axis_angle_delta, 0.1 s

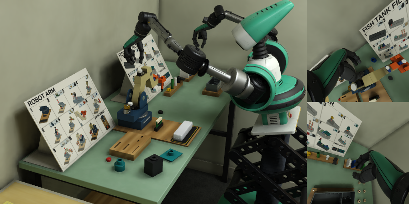R 476 -326 240, 0 0 -100, 94 -34 0, 19, tips 15 30 124, 24 64 126, 6 64 125, -10 40 66, -22 39 59. L 635 160 273, -21 0 -98, -98 2 21, 27, tips 14 -26 125, 24 -68 125, 7 -68 125, -10 -40 66, -22 -39 59. Base. Camera -161 1858 910, 35 -84 -41, -92 -39 2

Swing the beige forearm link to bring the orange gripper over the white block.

right position: -1.8 -5.3 -0.4; rotation: -0.77 0.56 -0.31 0.3; gripper: 1.9; thumb: 0.0 0.0 0.0; index: 0.0 0.1 0.0; middle: 0.0 0.0 0.0; ring: 0.0 0.0 0.0; little: 0.0 0.0 0.0
left position: 0.3 -0.2 -2.2; rotation: 0.41 -0.56 0.72 0.5; gripper: 2.8; thumb: 0.0 0.0 0.0; middle: 0.0 0.0 0.0; ring: 0.0 -0.1 0.0; little: 0.0 0.0 0.0
